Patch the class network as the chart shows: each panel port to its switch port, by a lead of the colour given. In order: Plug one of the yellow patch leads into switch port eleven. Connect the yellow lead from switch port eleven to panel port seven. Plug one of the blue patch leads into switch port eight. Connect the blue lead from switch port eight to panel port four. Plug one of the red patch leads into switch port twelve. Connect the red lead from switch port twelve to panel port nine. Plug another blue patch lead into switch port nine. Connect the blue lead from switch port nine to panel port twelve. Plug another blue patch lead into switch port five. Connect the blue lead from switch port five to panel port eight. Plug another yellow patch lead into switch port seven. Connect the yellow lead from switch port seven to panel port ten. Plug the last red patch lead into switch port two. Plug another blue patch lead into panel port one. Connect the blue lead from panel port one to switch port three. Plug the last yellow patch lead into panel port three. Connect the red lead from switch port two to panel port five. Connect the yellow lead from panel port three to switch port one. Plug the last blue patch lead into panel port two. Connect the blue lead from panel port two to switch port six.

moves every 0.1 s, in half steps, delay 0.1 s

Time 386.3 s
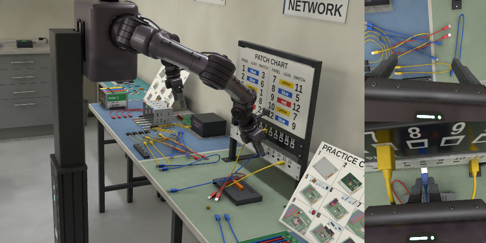C518 R587659652545587520541500409013e528562576 L503636740524597506525500403110e435537779

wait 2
R497500500
hold
R497498500
hold
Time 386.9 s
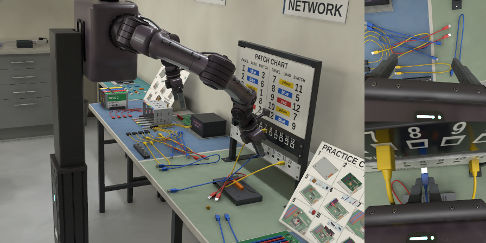C518 R586659652545587520541500409013e528562576 L503636740524597506525500403110e435537779

hold
R501498501499500501500
R503500503499500504500
R506500505
R509498505
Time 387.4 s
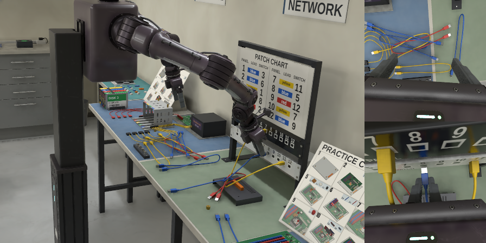C518 R587659653543588520541500409013e529563578 L503636740524597506525500403110e435537779

R512498505
R512498505e510498522
R516498506
R519498509
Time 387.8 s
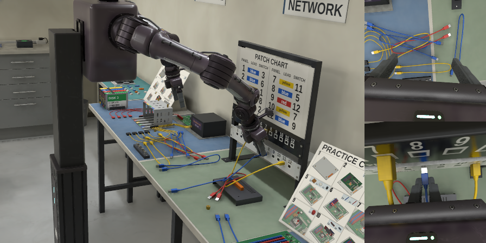C518 R588659653542589519541500409013e530562580 L503636740524597506525500403110e435537779

R516498506
hold
hold
R513498506
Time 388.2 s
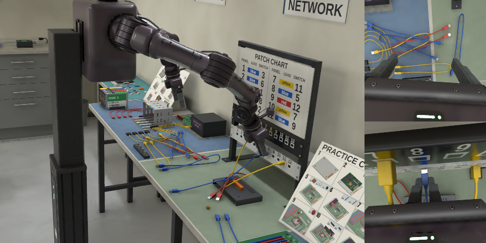C518 R589659654542589519542500409013e530562581 L503636740524597506525500403110e436537779

R517496508
R523494510503502494500
R530492514504502493500
R539490517505502491500
